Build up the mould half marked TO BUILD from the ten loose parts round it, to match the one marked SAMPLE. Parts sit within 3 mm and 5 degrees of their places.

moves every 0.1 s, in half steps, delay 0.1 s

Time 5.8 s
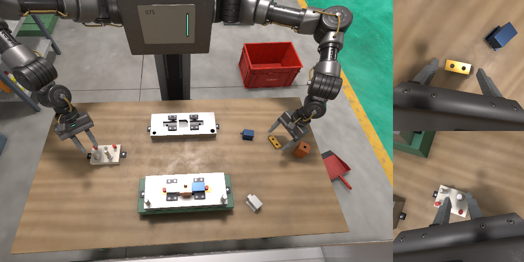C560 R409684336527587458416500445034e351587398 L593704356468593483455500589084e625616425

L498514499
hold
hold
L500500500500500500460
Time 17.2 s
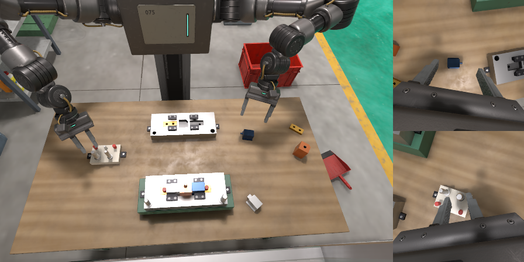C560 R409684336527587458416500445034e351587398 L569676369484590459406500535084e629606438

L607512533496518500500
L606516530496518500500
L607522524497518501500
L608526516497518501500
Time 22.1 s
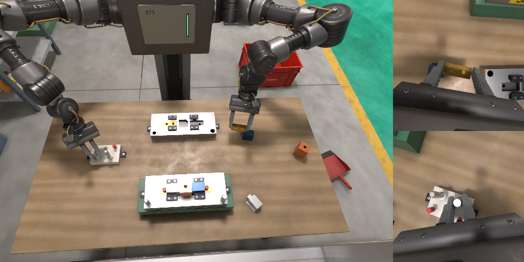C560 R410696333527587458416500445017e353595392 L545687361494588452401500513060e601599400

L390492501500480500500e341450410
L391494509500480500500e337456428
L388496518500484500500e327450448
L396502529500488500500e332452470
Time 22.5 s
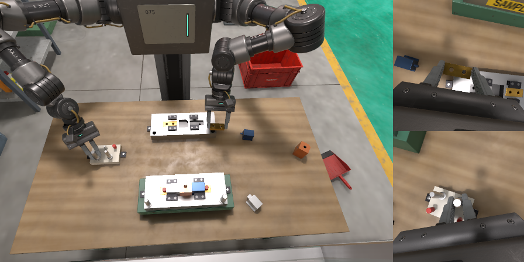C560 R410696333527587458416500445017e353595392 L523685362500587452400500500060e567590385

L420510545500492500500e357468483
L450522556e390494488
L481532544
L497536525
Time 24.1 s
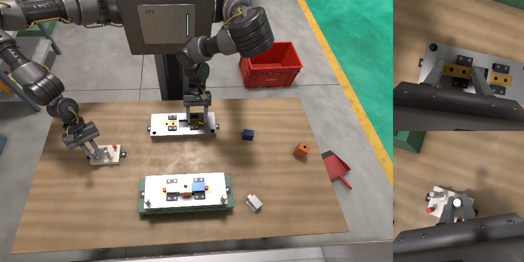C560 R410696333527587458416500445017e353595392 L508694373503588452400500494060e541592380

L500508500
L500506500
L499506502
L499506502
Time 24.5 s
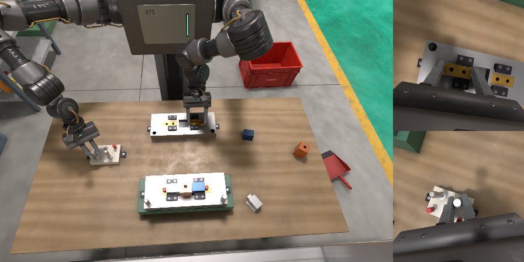C560 R410696333527587458416500445017e353595392 L508696373503588452400500494060e541594380

L500508500
L500506500
hold
hold
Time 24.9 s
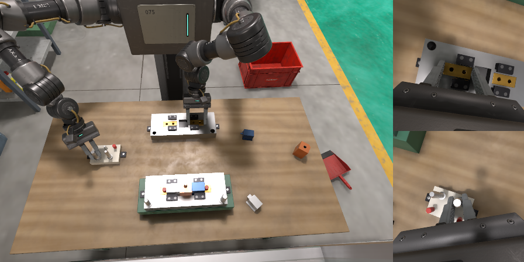C560 R410696333527587458416500445017e353595392 L508697373503588452400500494060e540595379

hold
L500500500500500500511
hold
hold
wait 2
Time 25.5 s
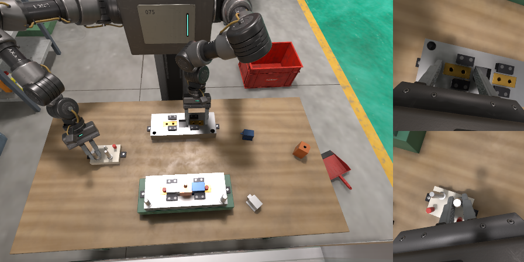C560 R410696333527587458416500445017e353595392 L508697373503588452400500494071e540595379

hold
L501490503
L502484505500500500476
L500486504
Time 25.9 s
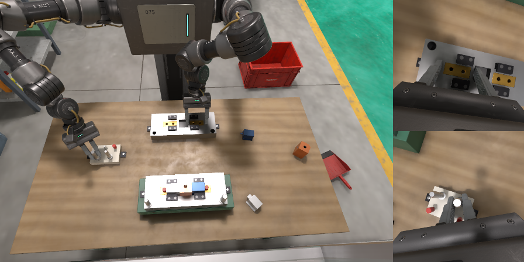C560 R410696333527587458416500445017e353595392 L508696373503587452400500494067e540593380

hold
hold
hold
L500506500
L500512500
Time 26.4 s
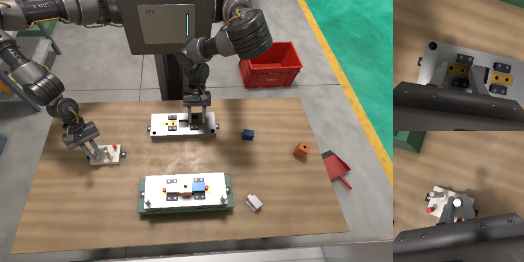C560 R410696333527587458416500445017e353595392 L508695374503588452400500494047e540593380

L500514500
L500510500
hold
L502502501
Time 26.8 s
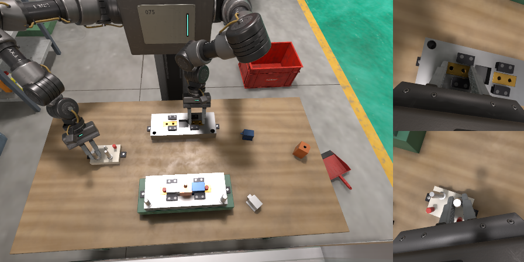C560 R410696333527587458416500445017e353595392 L508697374503587452400500494047e540595379

hold
hold
R500480500
R500458500 L502502501500500500500
R500432500
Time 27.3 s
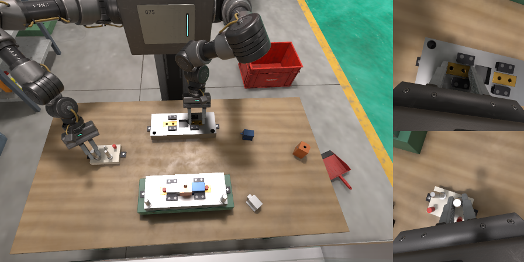C560 R410692333528587458416500445017e353593393 L508697374503587452400500494047e540595379

R502418501
R503406499
R501404498
R500412500
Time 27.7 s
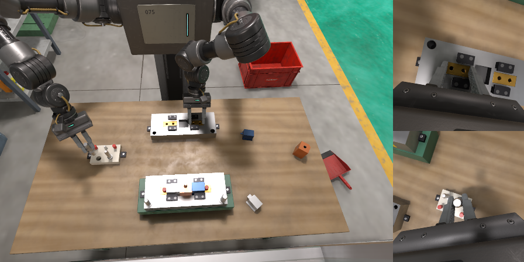C560 R410672333527587458416500445017e353582400 L508697374503587451400500494047e539595379

R500426500
R502442501
R501456498
R501476498
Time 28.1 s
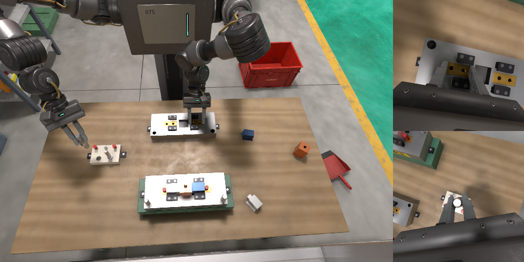C560 R410662333527587458416500445017e354575405 L508697374503587451400500494046e539595379

hold
hold
L499480502
L502460496500500500518
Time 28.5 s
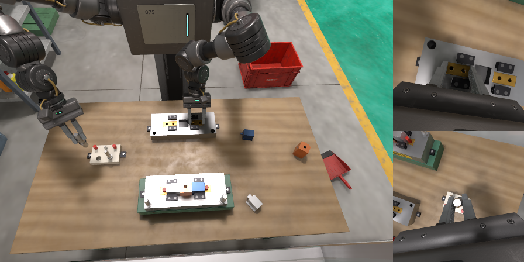C560 R410661333527587458416500445017e354575405 L508695374503587451400500494047e540594380

R501498503 L516450472500502500500
L538456450500506500500
L569466445499508502500e641488527
L595476456499512502500e657498539
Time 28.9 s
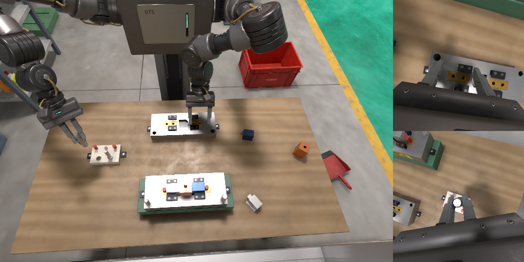C560 R410661333527587458416500445017e354575405 L517687365501587451400500498065e558589383

Re496506498 L608482471500514500500
L609484478498516499500
L608486484498518499500
L610488490499520502500
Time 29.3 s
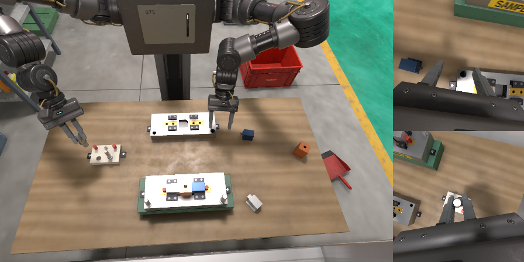C560 R410661333527587458416500445017e353576405 L539684360495587451401500510065e591592396

L612490495499520502500
L614490500498520499500
L610490503498520499500e602540619
L607490504498522499500e586540620
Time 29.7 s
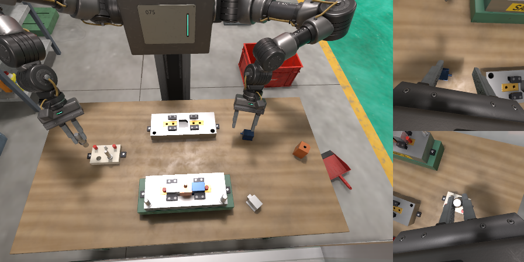C560 R411661333527587458416500445017e353576405 L559683359489587452402500522065e618602418

L610490499498522499500e570542615
L611492492500522500500e552542597
L611492483500522500500e536534576
L608494480498522499500e524524556
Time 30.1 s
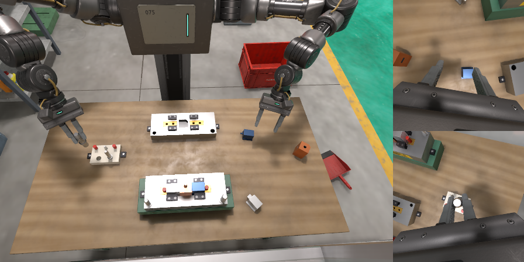C560 R410661333527587458416500445017e353576405 L581681358481587454407500537065e630610438

L607496477498520499500e514516538
L608498475498520499500e506510519
L607500473500518500500
L605504472498514499500
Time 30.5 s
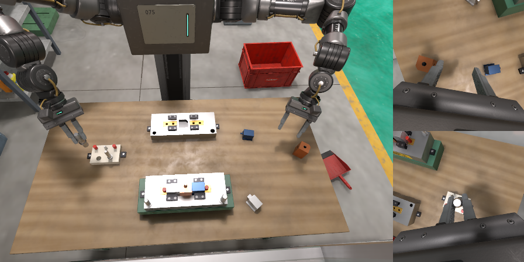C560 R410661333527587458416500445017e353576405 L603680352475586456413500550065e632612443

L596514472498510499500
L579522475498506499500
L546530478
L518536486501500498500
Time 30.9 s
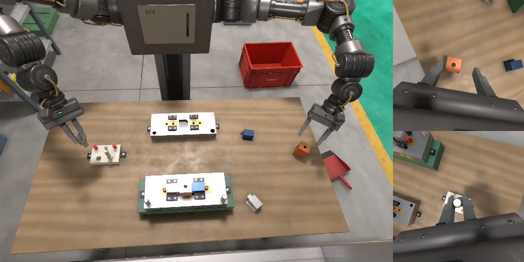C560 R410661333527587458416500445017e353576405 L619685346472586457416500554065e630613438

L501524494
L498510499
hold
hold
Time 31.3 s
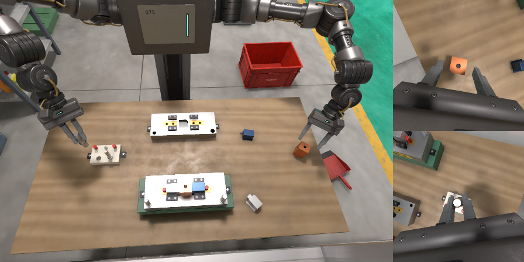C560 R410661333527587458416500445017e353576405 L619688346473586457416500554065e630614437

L500498500
hold
hold
L500498500
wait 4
R495496502
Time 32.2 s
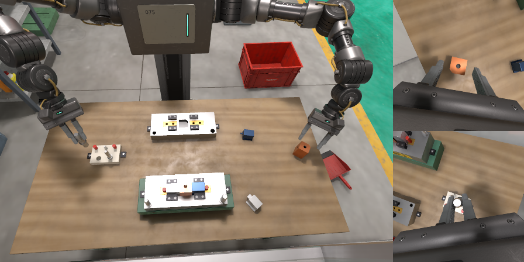C560 R410661333527587458416500445017e353576405 L619687346473586457416500554065e630614437

R487492503
R478488505498502499500
R468484506
R460480509498504499500e478494531
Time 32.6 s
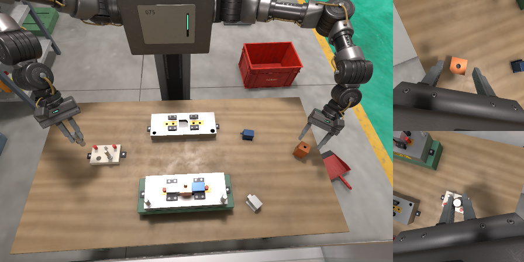C560 R405659334527586457416500446017e350576408 L619687346473586457416500554065e630614437

R454478513e477492538
R447476516498504499500e472494544
R444476519499506497500e467498548
R439474524499506497500e466498555
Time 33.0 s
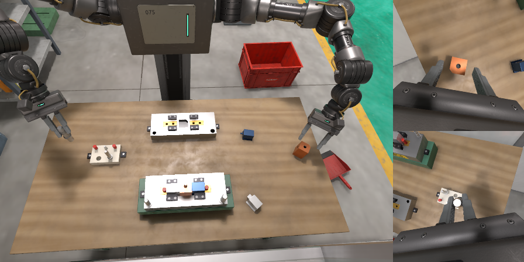C560 R396655337527585456414500449017e344575417 L619687346473586457416500554065e630614437

R435474528498506499500e465502558
R436476531498504499500e463506562
R438480536498504499500e462510564
R440484540498504499500e463514566
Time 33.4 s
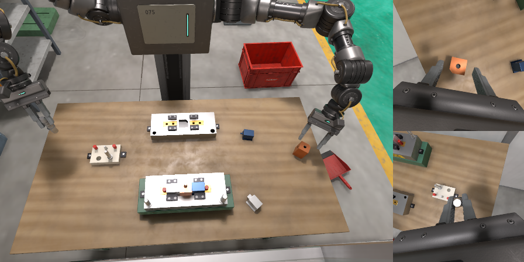C560 R382650344526584453412501452017e337576430 L619687346473586457416500554065e630614437

R445486544496502498500e465520567
R450492547497500496500e465524567
R456496548497498496500e466530564
R464502549497496496500e468534560
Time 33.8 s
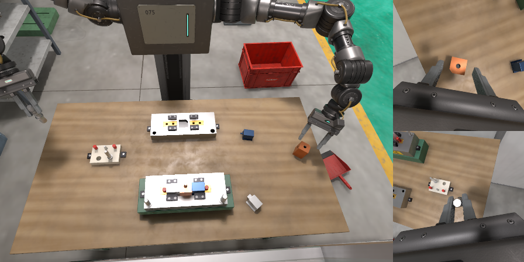C560 R372649354528583451413502452017e330581444 L619687346473586457416500554065e630614437

R475508550496494498500
R488514552496490498500
R504518551497484496500 L500500500
R522524551498476495500e473564531
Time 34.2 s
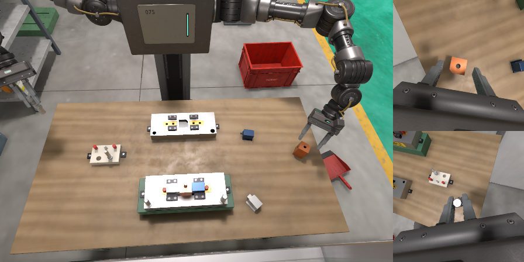C560 R371652364534581452417502444017e324591455 L619687346473586457416500554065e630614437

R544526551496468494500e471590513
R558524544496464496500e471616486
R556516532497468496500e479622461
R546510520499474497500e489608450
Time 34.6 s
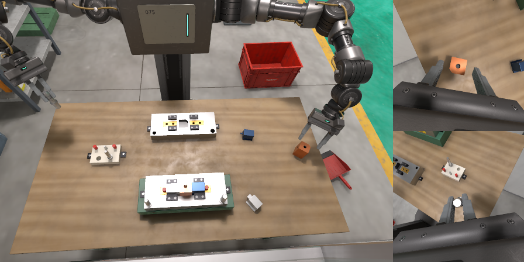C560 R380656371546578458430503429017e318612454 L619687346473586457416500554065e630614437

R538504514499478497500e495576455
R537502516499480497500e503550463
R540500518499478497500e504536469
R547502519499476497500e505526467 Le499506502
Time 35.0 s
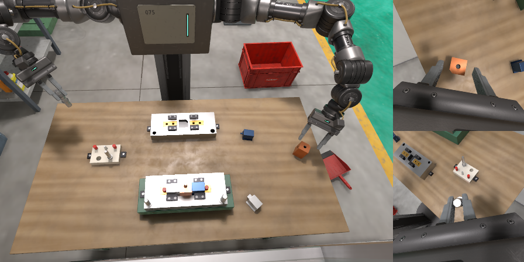C560 R388657374553577465442504419017e318624446 L619687346473586457416500554065e630614437

R551498519499472497500e508516466
R556496521500468496500e508512462
R560492523500464496500e511508456
R557490524500464496500e513504455
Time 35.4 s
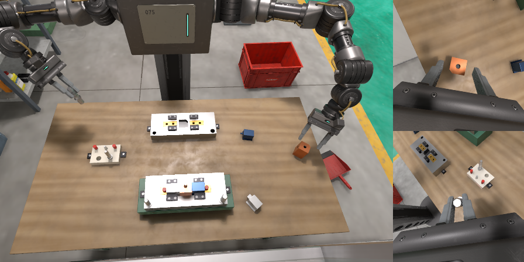C560 R401656379562576479464504407017e320627438 L619687346473586457416500554065e630615437

R558488527498462495500e511498456
R557488528500462496500e518494455
R554488531500462496500e513492455
R548484530500464496500e513488460
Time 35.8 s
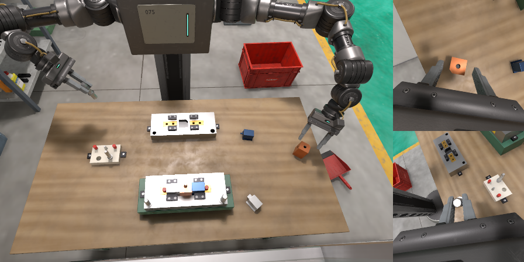C560 R412654384567574496489505401017e322626428 L619687346473586457416500554065e630615437

R542484532500464496500e518486464
R538486532502466496500e513482464
R532488529502468496500e516482468
R525488526502472496500e512482475
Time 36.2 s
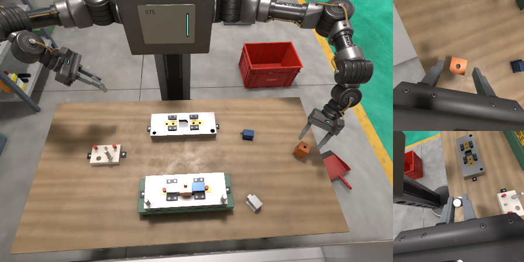C560 R419652390568572511510505401017e325622421 L619687346473586457416500554065e630615437

R520488523502474496500e512486477
R516490521501478498500e509482482
R512492517501482498500e510486485
R509494513501488498500e502490492
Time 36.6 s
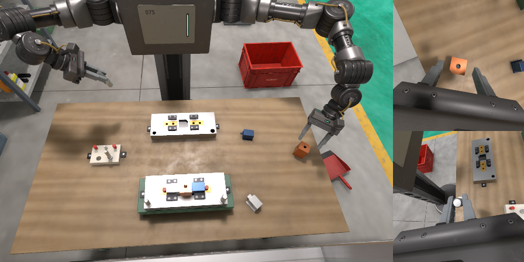C560 R423650394566571523527506404017e328619417 L619687346473586457416500554065e630615437

R505496509501492498500
hold
hold
hold
R525504495 L496526496
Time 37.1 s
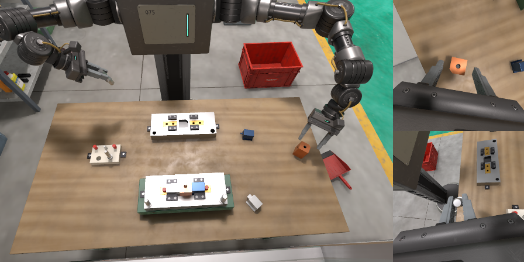C560 R423649395566571525529506405017e328619417 L619687346473586457416500554065e630615437

R551512487 L493550492
R582520478498500504500 L492558489
R598524473497500505500 L495546488499502502460
R610524472495500506500e585494399 L496526494499502502460
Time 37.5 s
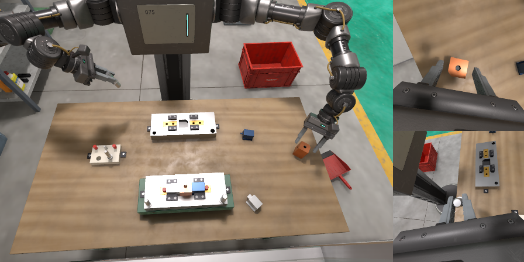C560 R435652392565572524529506405017e337619402 L617696344473586458416500554065e629618434

R610524472495500506500e594492404 L500508500500500500460
R610522472495500506500 L499498502498500499460
R612522473494500508500 L500498500498500499460
R613522471494500508500
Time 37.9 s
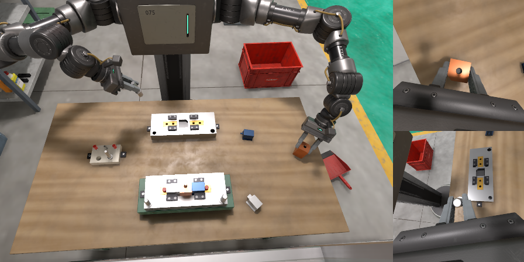C560 R457657385561576523530504405017e358618383 L617698344472586457416500554040e629619434

R613524469494500508500
R611524470494500508500
R611524470494500508500
R611522470494500508500
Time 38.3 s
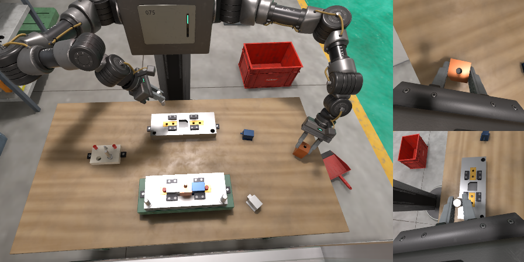C560 R480663379556580521531503405017e383617370 L617698344472586458416500555040e629619433

R609524469494500508500
R609526469492500507500
R611528470493500505500
R611530470495500506500
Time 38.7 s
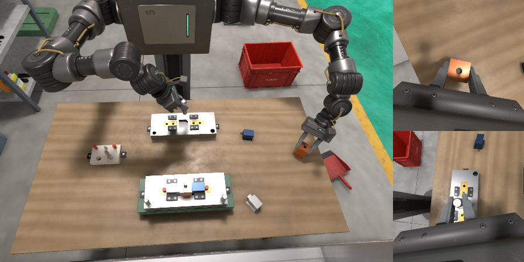C560 R505669372551584518531501405017e408615366 L617698344472586458416500555040e629619433

R608534471495500506500
R596540474
R578548478496502503500
R546550485
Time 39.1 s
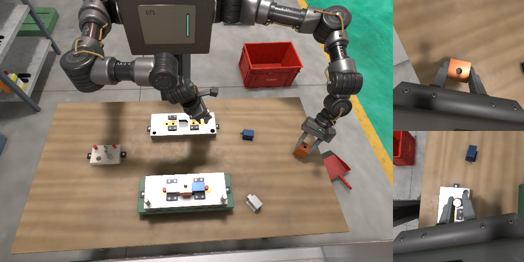C560 R523676367548586516532500405017e431617368 L617698344472586457416500554040e629619433

R518544491
R502526496
R498510499
hold
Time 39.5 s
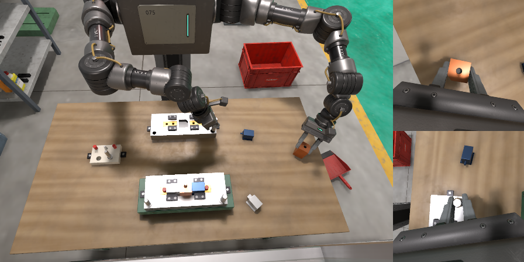C560 R527683366548587515531500405017e434620368 L617698344472586457416500555040e629619433

hold
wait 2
R496498500
hold
hold
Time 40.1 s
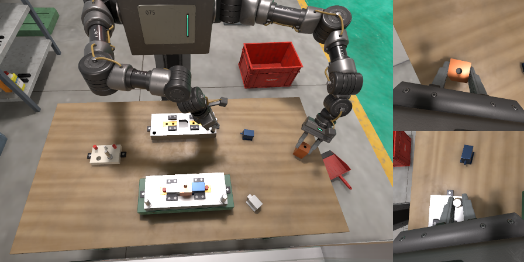C560 R527683365548587515531500405017e434620368 L617698344472586457416500555040e629619433

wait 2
R499502502
R499506502
R498508504500498500500
R498506504
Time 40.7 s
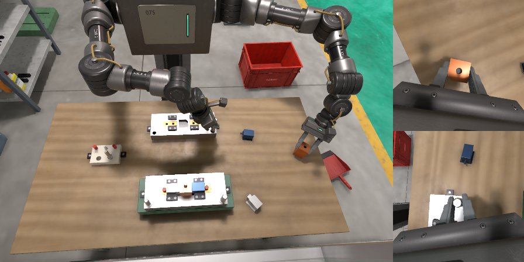C560 R527685366547587516532500405017e434621368 L617698344472586457416500555040e629619433

R499506502
R499506502
R499508502
R497508501
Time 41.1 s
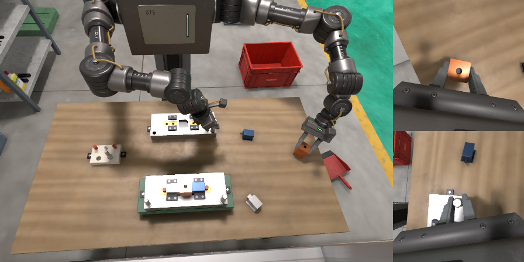C560 R527686366547587516532500405017e434622368 L617698344472586457416500555040e629619433

R497510501
R498510499
R500510500
R500510500
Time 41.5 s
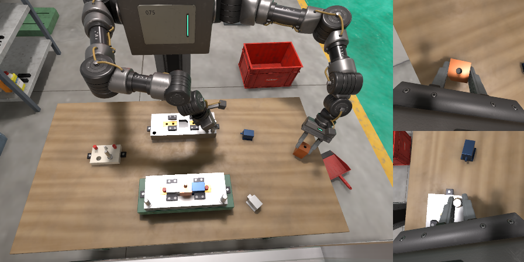C560 R527689366547587516532500405017e434624368 L617698344472586457416500555040e629619433

R500508500
R500508500
R500508500
R500510500
